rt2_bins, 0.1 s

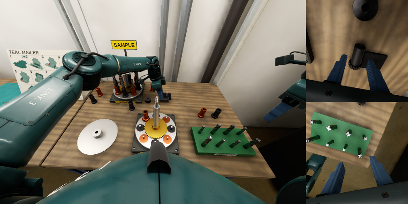R 321 -369 233, 0 0 -100, 51 -86 0, 50. L 586 -30 61, -3 -30 -95, 100 -6 -1, 40. Base. Camera 110 3 487, 69 3 -72, 4 -100 0

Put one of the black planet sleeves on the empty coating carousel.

0 128 128 128 128 128 128 138 128 128 128 128 128 128 162 128 128 128
